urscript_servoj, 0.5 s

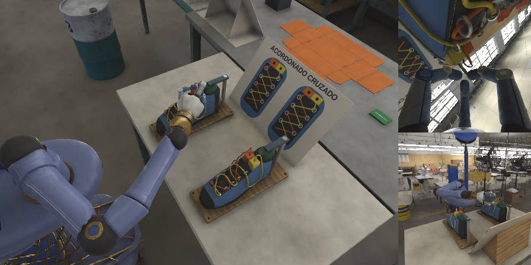R joints 76 95 92 111 -37 11 -88, 645 6 196, 73 68 -4, -34 41 85, 12, tips 0 -14 132, 12 7 132, -12 7 133. Torso joints 454. Base. Camera 282 -612 856, 31 53 -79, 86 -51 0
servoj([1.3338, 1.6510, 1.6084, 1.9357, -0.6483, 0.1858, -1.5422])
rq_move(234)
set_thumb([0.000, -0.014, 0.132])
set_index([0.012, 0.007, 0.132])
set_middle([-0.012, 0.007, 0.133])
set_torso([0.454])
set_base([0.000, 0.000, 0.0000])

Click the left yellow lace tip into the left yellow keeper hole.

servoj([1.2433, 1.1894, 1.6044, 1.7100, -0.5999, 0.6521, -1.4345])
rq_move(222)
set_thumb([0.000, -0.017, 0.132])
set_index([0.015, 0.009, 0.132])
set_middle([-0.015, 0.009, 0.133])
